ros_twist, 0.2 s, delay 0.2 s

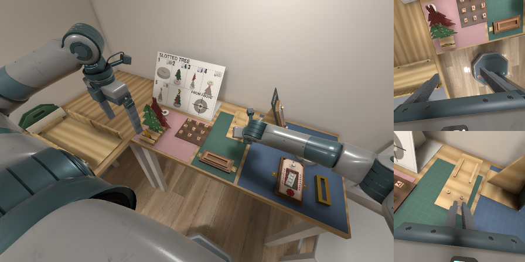R 684 103 25, 53 21 -82, 37 -93 0, 14. L 325 461 263, 0 0 -100, 0 -100 0, 128. Base. Camera 121 42 669, 56 33 -76, 51 -86 0

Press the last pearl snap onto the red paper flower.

right_twist: {linear: {x: -0.008, y: -0.009, z: 0.082}, angular: {x: 0.00, y: 0.00, z: 0.00}}
right_gripper: {position: 0.000}
left_twist: {linear: {x: 0.000, y: 0.000, z: 0.000}, angular: {x: 0.00, y: 0.00, z: 0.00}}
left_gripper: {position: 0.128}
cmd_vel: {linear: {x: 0.000, y: 0.000}, angular: {z: 0.00}}
